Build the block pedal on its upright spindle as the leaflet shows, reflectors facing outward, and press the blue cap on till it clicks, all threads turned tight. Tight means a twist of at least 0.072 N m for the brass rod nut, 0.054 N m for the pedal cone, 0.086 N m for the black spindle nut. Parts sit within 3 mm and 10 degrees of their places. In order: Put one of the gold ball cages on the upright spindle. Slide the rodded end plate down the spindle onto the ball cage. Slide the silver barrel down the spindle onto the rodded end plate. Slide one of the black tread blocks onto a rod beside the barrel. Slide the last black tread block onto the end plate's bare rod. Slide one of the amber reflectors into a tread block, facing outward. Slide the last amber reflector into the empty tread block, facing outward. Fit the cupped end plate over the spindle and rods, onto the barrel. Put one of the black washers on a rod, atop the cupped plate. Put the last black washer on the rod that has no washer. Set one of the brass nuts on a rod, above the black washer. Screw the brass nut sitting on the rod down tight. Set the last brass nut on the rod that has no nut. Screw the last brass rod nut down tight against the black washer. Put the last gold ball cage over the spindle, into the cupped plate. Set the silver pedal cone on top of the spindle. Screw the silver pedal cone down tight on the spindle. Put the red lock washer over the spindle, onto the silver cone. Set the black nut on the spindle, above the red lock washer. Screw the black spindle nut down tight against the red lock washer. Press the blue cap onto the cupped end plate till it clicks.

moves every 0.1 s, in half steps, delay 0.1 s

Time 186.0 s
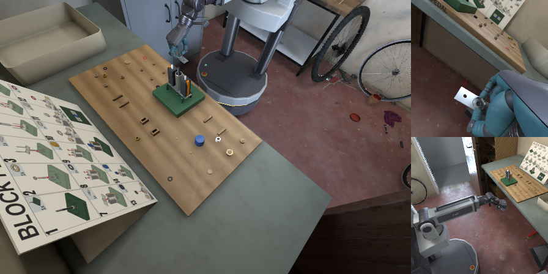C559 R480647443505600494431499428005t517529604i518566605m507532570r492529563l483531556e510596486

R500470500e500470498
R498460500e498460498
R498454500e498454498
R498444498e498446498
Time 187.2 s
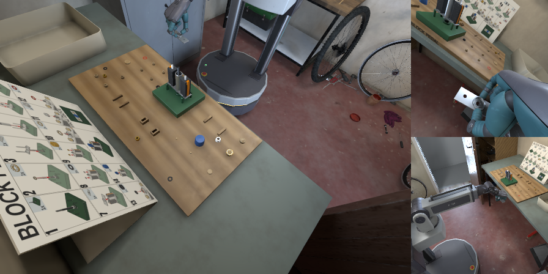C559 R480620443505600494431499428005t517529604i518566605m507532570r492529563l483531556e510569486

R500458500e500456498
R498456498e498456498
R498456498e498454498
R498454500e498454500
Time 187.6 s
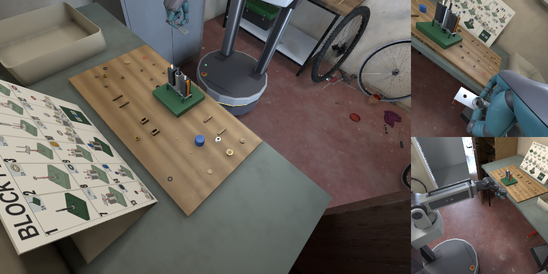C559 R480611443505600494431499428005t517529604i518566605m507532570r492529563l483531556e510559486

R498456500e498456500
R498458500e498456500
R498456500e498456498
R498462500e498460500
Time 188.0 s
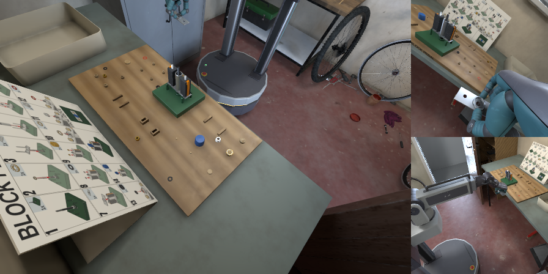C559 R480602443505600494431499428005t517529604i518566605m507532570r492529563l483531556e510550486

R498460500e498458498
R500456498e500454498
R500454500e500454498
R498458500e498458500
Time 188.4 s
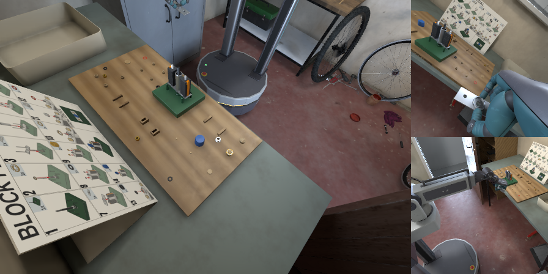C559 R480593443505600494431499428005t517529604i518566605m507532570r492529563l483531556e510541486

R498466500e498464500
R498476498e498472498
R498486500
R498494500
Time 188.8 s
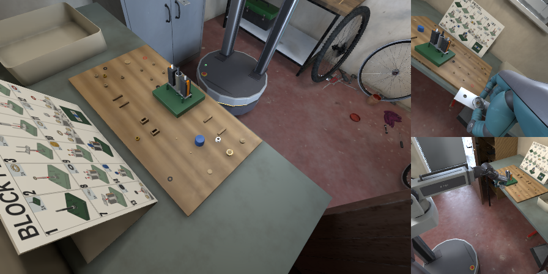C559 R480586443505600494431499428005t517529604i518566605m507532570r492529563l483531556e510535486

hold
hold
hold
hold
B503503500
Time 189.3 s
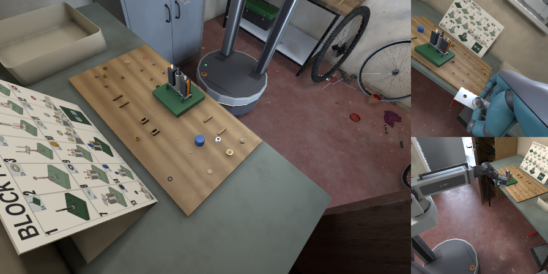C559 R480586443505600494431499428005t517529604i518566605m507532570r492529563l483531556e510535486

B511509500
B520516500
B528524500
B535530499
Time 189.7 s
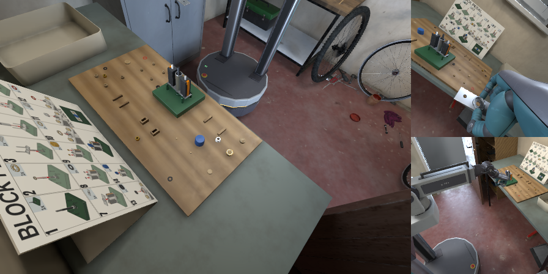C559 R480586435505600494431499428005t517529604i518566605m507532570r492529563l483531556e511535476

B542535499
B547539500
B550542500
B551543499
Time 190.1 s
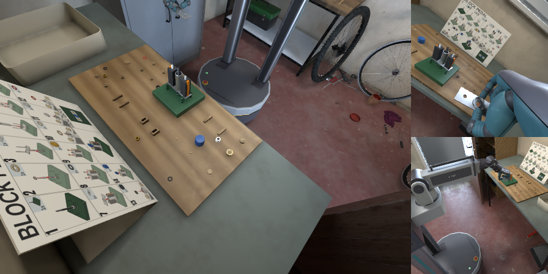C559 R482586411505600494431499428005t517529604i518566605m507532570r492529563l483531556e513535452

B552543499
B550541499
B546538499
B540534500
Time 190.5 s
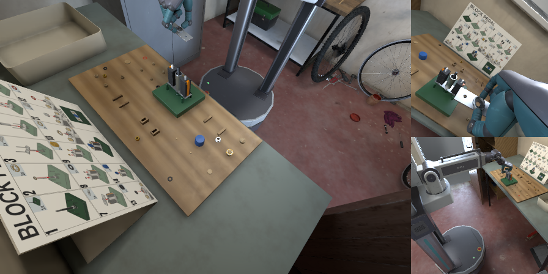C559 R485586384505600495430499428005t517529604i518566605m507532570r492529563l483531556e516535425

B533528500
B527522500
B518515500
B508507500
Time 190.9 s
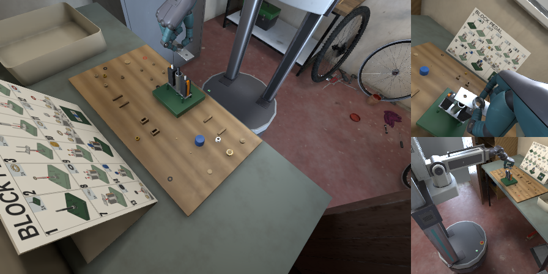C559 R486586366505600495430500428005t517529604i518566605m507532570r492529563l483531556e517535410

hold
hold
hold
hold
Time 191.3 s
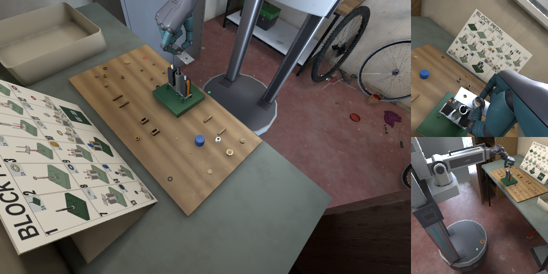C559 R486586366505600494430499428005t517529604i518566605m507532570r492529563l483531556e517535409

hold
hold
R498508498498500498500
R498516496496502494500
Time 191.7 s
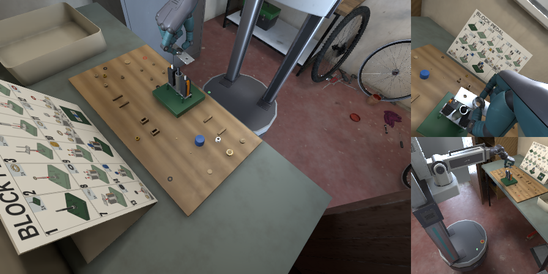C559 R487586365505600494430499428005t517529604i518566605m507532570r492529563l483531556e517536409

R496522494495504490500
R496524494493504488500
R496524494493502490500
R496520496494502494500
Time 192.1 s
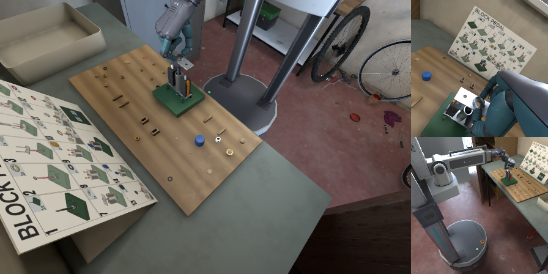C559 R487591364513599489429502430005t517529604i518566605m507532570r492529563l483531556e514540409

R498512498496502496500
R500504500
hold
hold
hold
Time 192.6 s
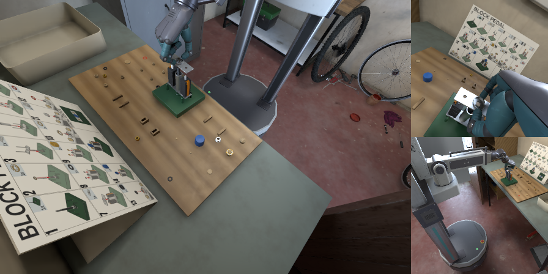C559 R487593364514598488428502430005t517529604i518566605m507532570r492529563l483531556e514541410

hold
hold
R496500498
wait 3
R500502500
R500508498500502500500
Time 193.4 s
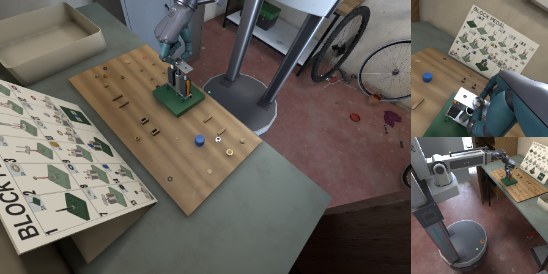C559 R486593364514598488428502430005t517529604i518566605m507532570r492529563l483531556e513541410

R498512498500504498500
R498512498
R498510500
R498510500498500500500
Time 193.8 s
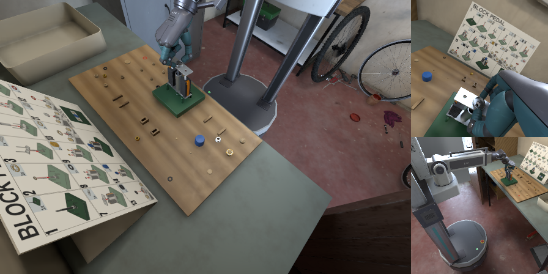C559 R487595363515598487427502432005t517529604i518566605m507532570r492529563l483531556e514543409

R498510500
R500510500
R500510498
R498510498
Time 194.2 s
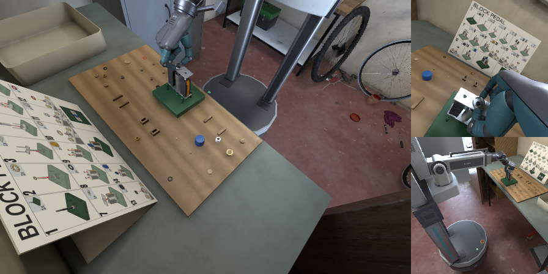C559 R487598363515598487427502432005t517529604i518566606m507532570r492529563l483531556e514545409

R498510500
R498510500
R498510500
R498512500
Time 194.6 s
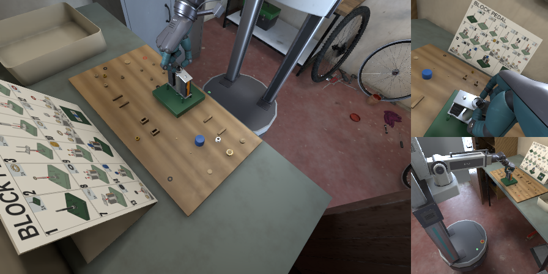C559 R486600363515598486427502432005t517529604i518566606m507532570r492529563l483531556e513547409

R498510500
R498508500
hold
R500502500
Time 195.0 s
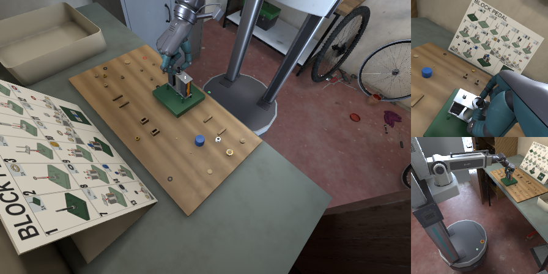C559 R486602363515598486427502432005t517529604i518566606m507532570r492529563l483531556e513548409

hold
hold
Rt500504498i501496498
R498498500t500501500i500499500r500500499
Rt500499500i500501500r500499500
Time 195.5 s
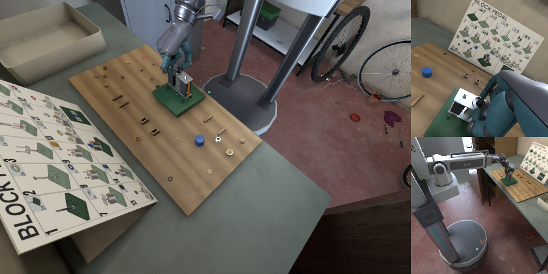C559 R487601363515598486427502432005t517529604i518566606m507532570r492529563l483531556e513548409

Rr499500500
Rt500498500i500501500r500501500
Rt500498500i500501500r500501500
Ri500502500m500500501
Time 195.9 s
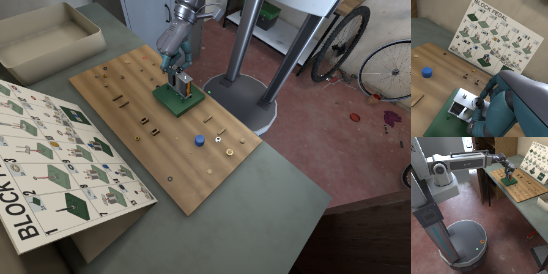C559 R486601363515598487427502432007t517528604i518568606m507532570r492529564l483531556e513548409

hold
hold
R498488498t500503500i500496499m499504517r499502514l499501514
R498474496t500502500i500498499
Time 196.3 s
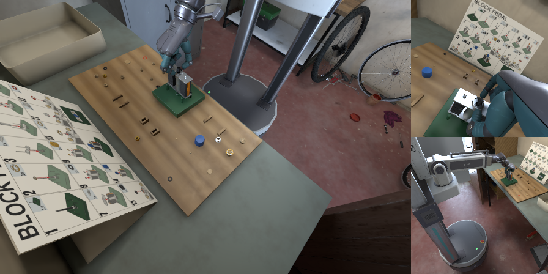C559 R486600363515598486427502432008t517527604i518569606m507532573r492529567l483531559e513547409

R499466482502502500500t501504499i501496498m499503512r499502510l500501511
R498466464502504502500t501500500i500499500m500502504r499501504l500501505
R498474440502506504500t500503500i500497500
R499484420502508504500t500501499i500498499r500500499l500500501
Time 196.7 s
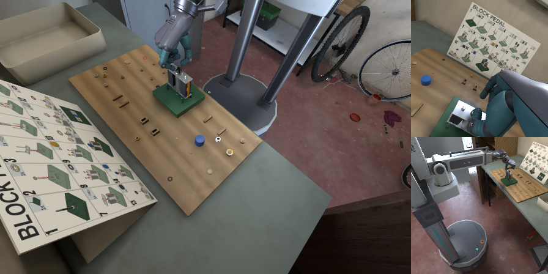C559 R486594356513598487425501434006t518530604i518566605m506536586r491531578l482532570e514542402

R498496404504510504500t500505498i501493497m500499497r500499496l501500497
R497510396504512506500t500501500i500499500m500500501r500500499l501500500
R497526394504512506500t500501500i500498500m500500501
R498542400505514508500t500499501i500502501m500501502l500501502
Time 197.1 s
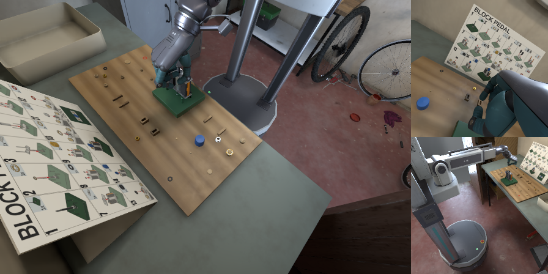C559 R486595335508599490420501440001t518533603i518562604m506536586r491531577l482532569e515543381

R498552402505514508500
R498556402503514508500
R498558404506514506500l500500501
R498558404506514506500
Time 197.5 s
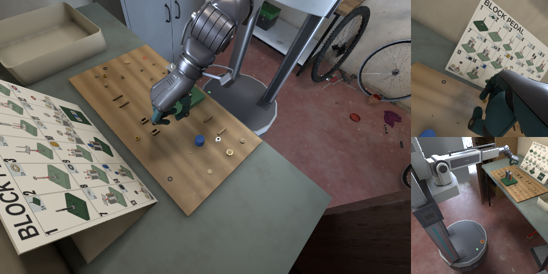C559 R486607314502600494414499449002t518532604i519563604m506536587r491531578l482533570e518553357

R498556408504512506500
R500554412504510506500
R499548426504508504500
R498544440502506504500
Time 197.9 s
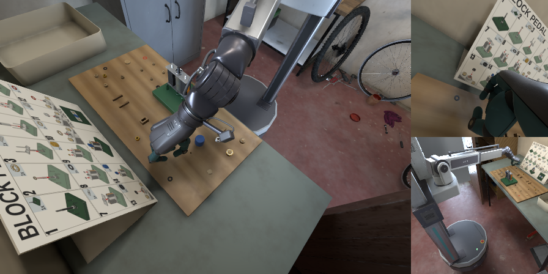C559 R486618296498600498411497455002t518532604i519563604m506536587r491531578l481532570e519564335

R496538462502504502500
R499530480
R501518492
hold
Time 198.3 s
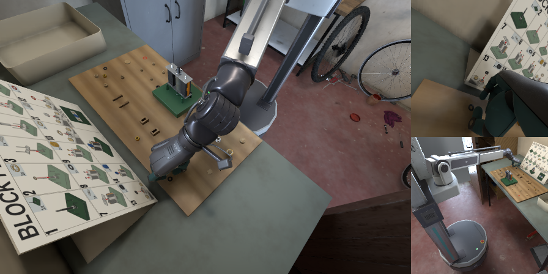C559 R485625290497600499410497457002t518532604i519563604m506536587r491531578l481532570e520569329

R498500500500500502500
hold
hold
hold
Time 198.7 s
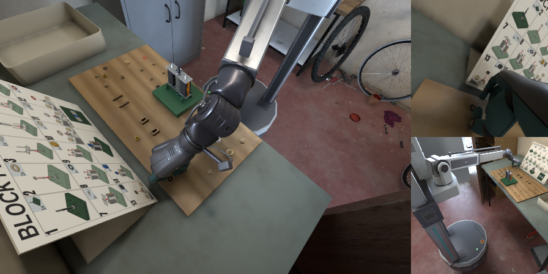C559 R485625290496600499410496457002t518532604i519563604m506536587r491531578l481532570e520570328

hold
R498498502
hold
R498498502
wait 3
R500508500
R502516500498500498500
R502520498
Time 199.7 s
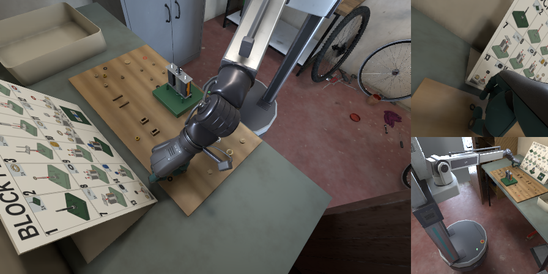C559 R486626290496600498410496457002t518532604i519563604m506536587r491531578l481532570e520571329

R500520500
R498518500
R498512500
R498506502
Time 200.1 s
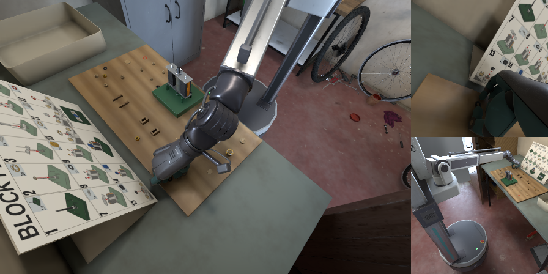C559 R486630290497600498410496457002t518532604i519563604m506536587r491531578l481532570e520574328

R500502502
hold
Rt500500501
hold
R498502500
R498504500t500499501
R498506500
hold
